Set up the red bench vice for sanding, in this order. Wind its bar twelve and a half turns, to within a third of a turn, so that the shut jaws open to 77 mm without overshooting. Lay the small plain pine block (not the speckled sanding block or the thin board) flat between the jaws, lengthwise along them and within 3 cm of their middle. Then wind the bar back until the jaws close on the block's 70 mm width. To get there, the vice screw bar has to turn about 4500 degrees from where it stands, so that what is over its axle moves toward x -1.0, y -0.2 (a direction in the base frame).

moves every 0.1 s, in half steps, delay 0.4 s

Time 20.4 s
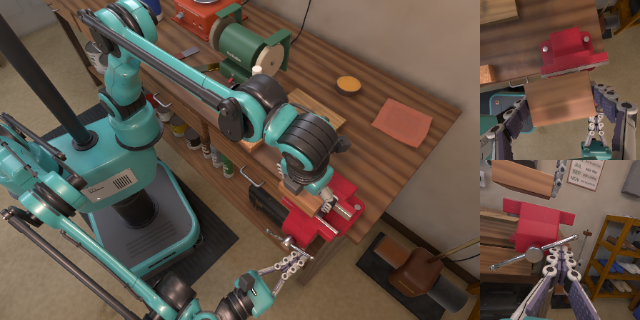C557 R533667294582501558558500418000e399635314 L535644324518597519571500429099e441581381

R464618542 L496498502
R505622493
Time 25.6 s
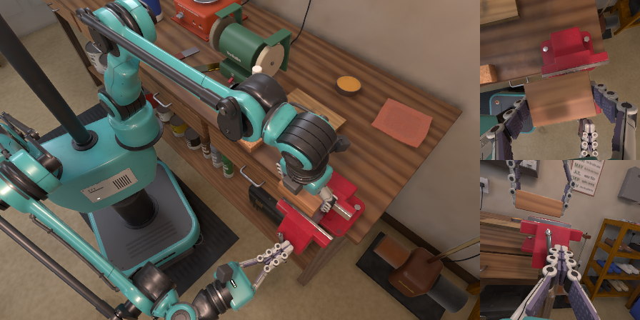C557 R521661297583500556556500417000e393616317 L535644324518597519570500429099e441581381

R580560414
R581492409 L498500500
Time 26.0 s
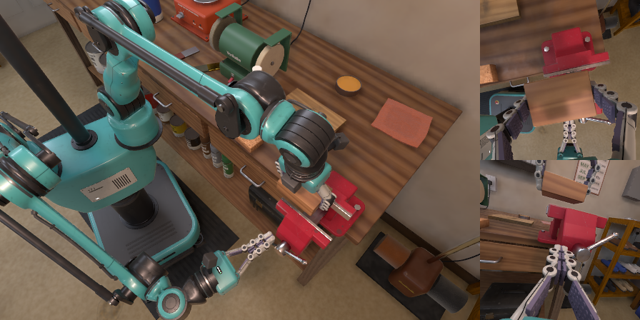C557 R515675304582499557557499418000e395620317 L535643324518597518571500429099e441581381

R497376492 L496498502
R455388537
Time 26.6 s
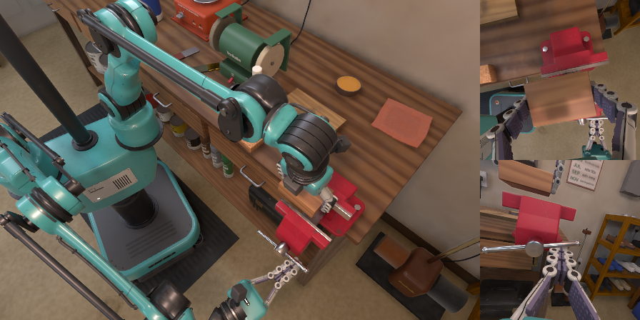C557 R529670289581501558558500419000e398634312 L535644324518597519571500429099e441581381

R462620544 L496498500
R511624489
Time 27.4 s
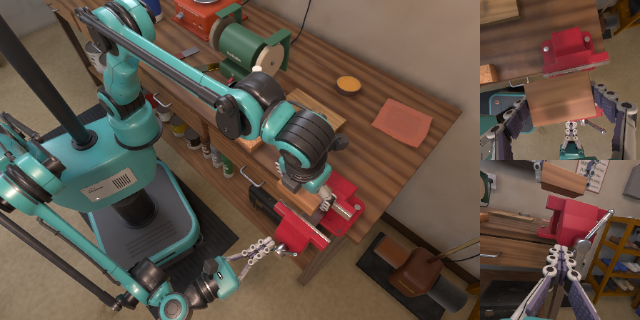C557 R516679301582498557557499418000e396624315 L535643324518597518571500429099e441581381

hold
R501492494
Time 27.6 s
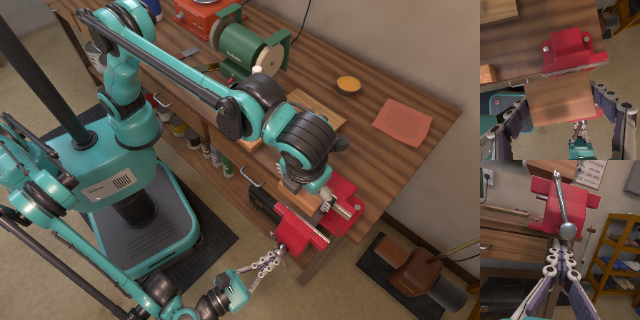C557 R522682295581499558558500419000e398634313 L535643324518597518571500429099e441581381

R500498498
hold
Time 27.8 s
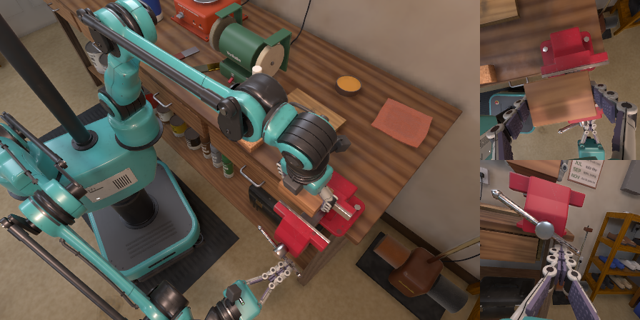C557 R527680289582500558558500418000e398640311 L535644324518597518570500429099e441581381

hold
L516498480
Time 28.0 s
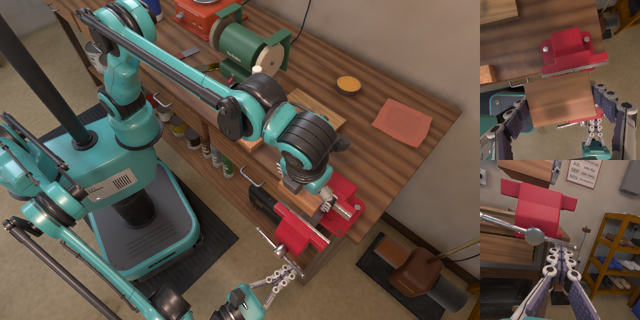C557 R529677287582500558558500418000e398641311 L535643324518597518570500429099e441581381

L532500463
L538514456
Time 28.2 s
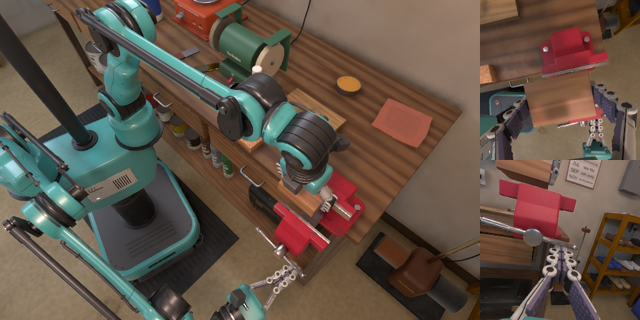C557 R529677287582500558558500418000e398641311 L535644324518597518571500429099e441581381

L533530465
L518544478
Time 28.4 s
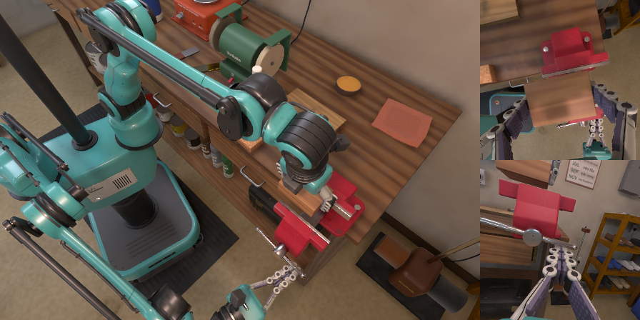C557 R529677287582500557557500418000e398641311 L535643324518597518571500429099e441581381

L507552491
L502562496
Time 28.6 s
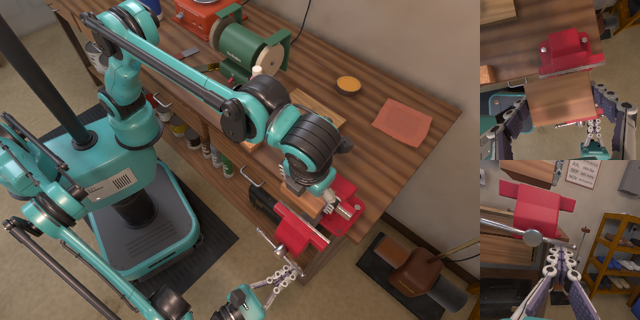C557 R529677287582500557557500418000e398641311 L537643322518597518571500429099e443583379

L500568500
L498568500
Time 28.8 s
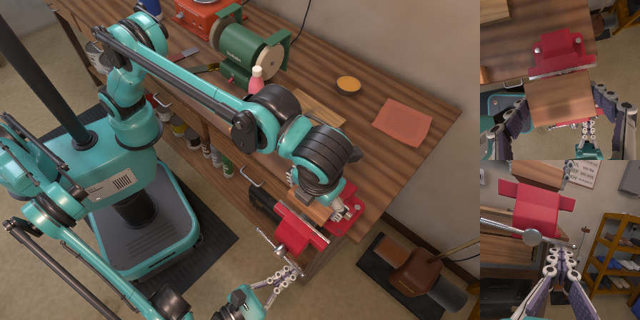C557 R529677287582500557557500418000e398641311 L541645318518597519571501429099e447587376

L496562500
L496542500
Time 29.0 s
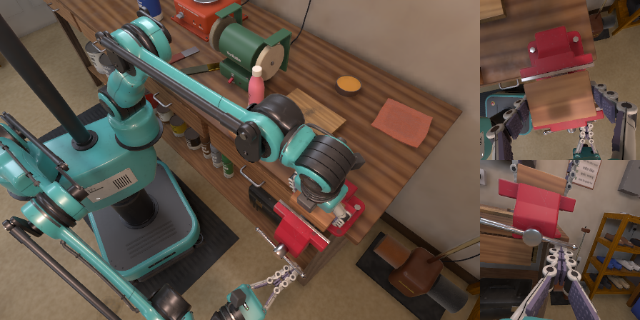C557 R529677287582500557557500418000e398641311 L542649317518597519571500429099e448588375

L496522500500500500515
hold
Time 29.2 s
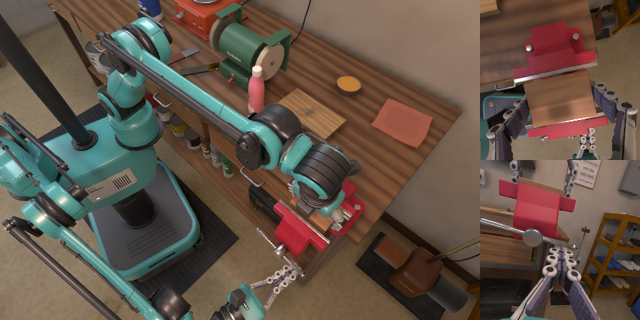C557 R529677287582500557557500418000e398641311 L542655317518597518570500429099e448588375

hold
hold
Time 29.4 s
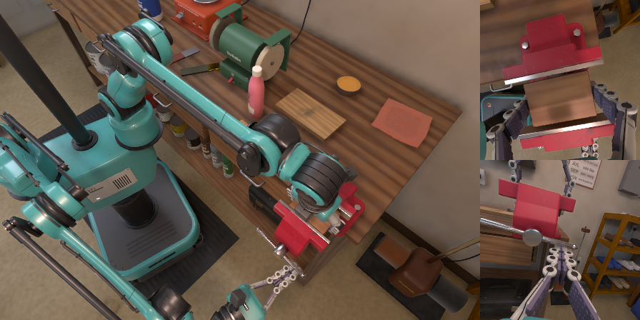C557 R529677287582500557557500418000e398641311 L542660317518597518570500429099e449589374

hold
hold
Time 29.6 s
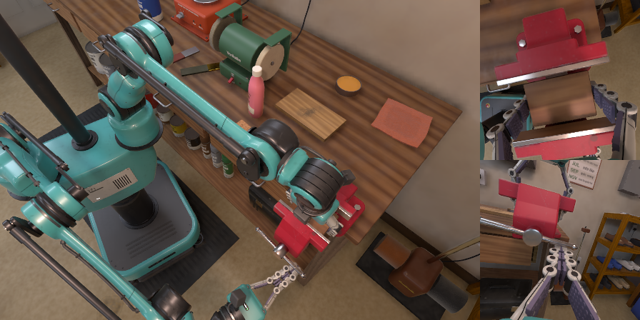C557 R529677287582500557557500418000e398641311 L542663317518597518570500429099e449589374

R487516511 L498500502498500500460
R476532523 L498500502500500500460
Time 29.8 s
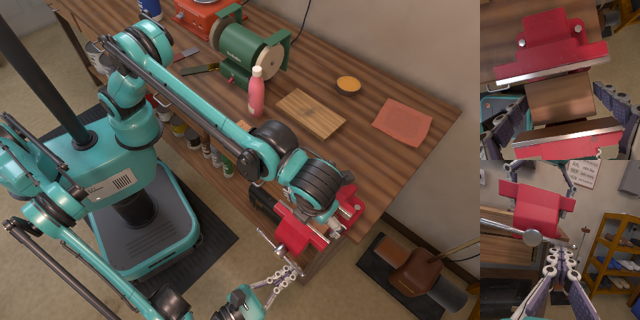C557 R529677287582500557557500418000e398641311 L542663317518597519570500429114e449589374

R454540545 L498500502500500500460
R434534565 L498500500500500500460
R418502581 L498498500500500500490
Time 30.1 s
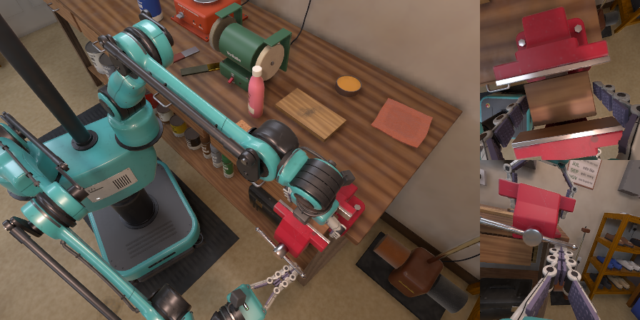C557 R529677287582500557557500418000e398641311 L542663317518597518570500429114e449589374

R414462585 L498498500500500500490
R434416567 L498496500500500500490
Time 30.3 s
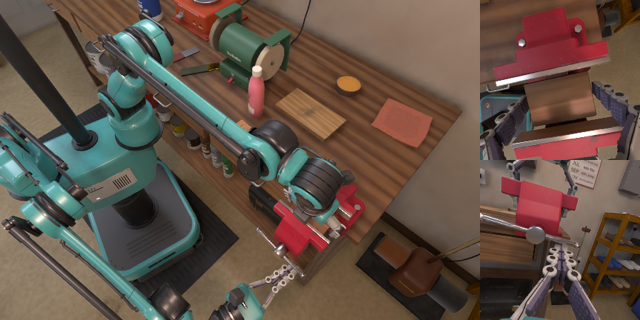C557 R528679288582500557557500418000e398640311 L542663317518597518571500429104e449589374

R464384538 L498494502
R508378495 L498494504
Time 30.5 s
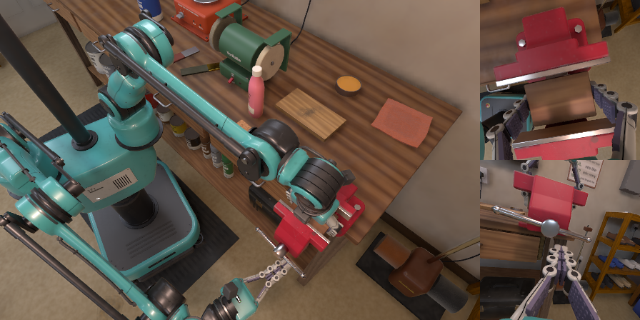C557 R523682293582500557557500418000e398635312 L542663317518597518571500429099e449589374

R544388457 L500496504
R571422430
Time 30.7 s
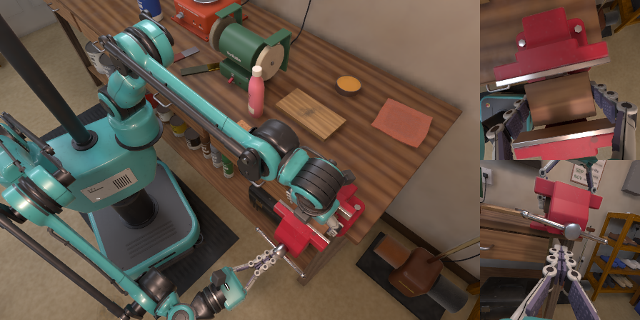C557 R517681299582499557557500418000e396626314 L542663317518597518571500429099e449589374

R586482413
R582550419
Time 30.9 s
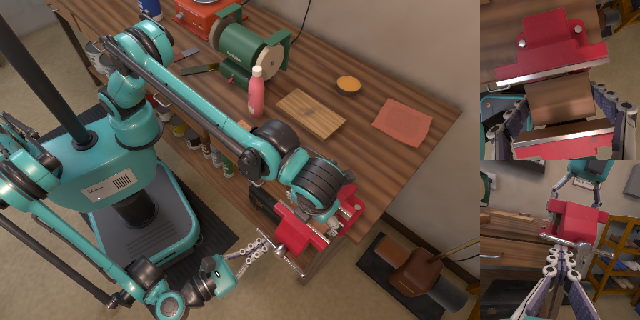C557 R513673303583501556556500417000e393616317 L542663317518597518571500429099e449589374

R564596435
R520624480
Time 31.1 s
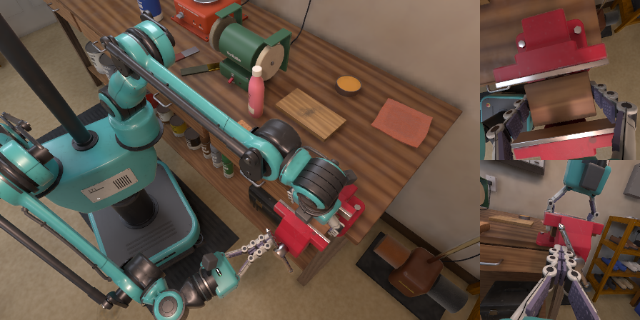C557 R516664301582501557557500418000e391613318 L543662317518597518571501429099e449589374

R478624522
R442600560
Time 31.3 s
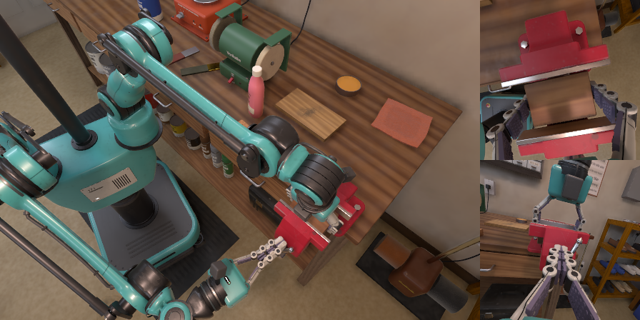C557 R521660296581501559559500419000e393619316 L542662318518597518571500429099e449589374

R418558587
R411488593
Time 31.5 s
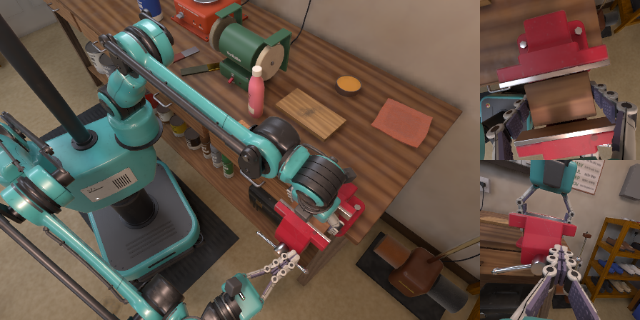C557 R528666290581500558558500419000e397631313 L543662318518597518571500429099e449589374

R421436588
R446404564
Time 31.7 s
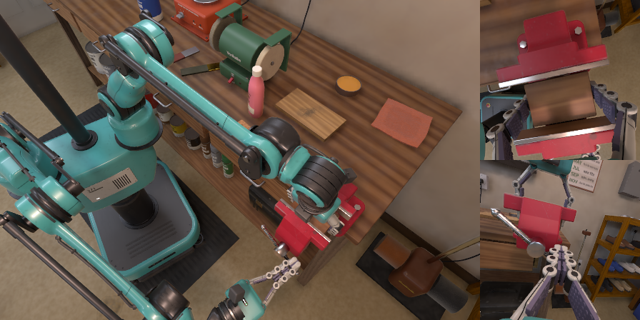C557 R528675290582499558558500418000e398637312 L542662318518597518571500429099e449589374

R477392530 L496496502
R506404497
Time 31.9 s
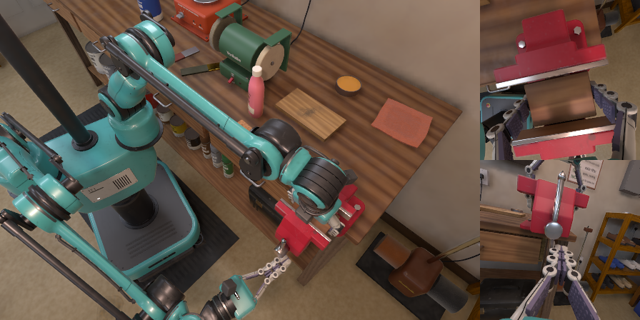C557 R523681294582499557557500418000e398632313 L543663317518597518571501429099e449589374

R520418480
R527444471
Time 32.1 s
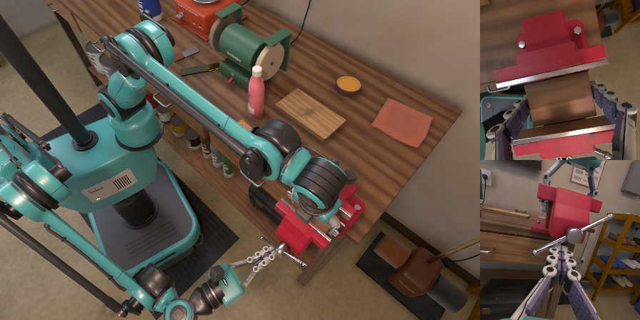C557 R516679301583500556556500417000e395622316 L543663317518597518571501429099e449589374

R527464469 L496500498
R523480474
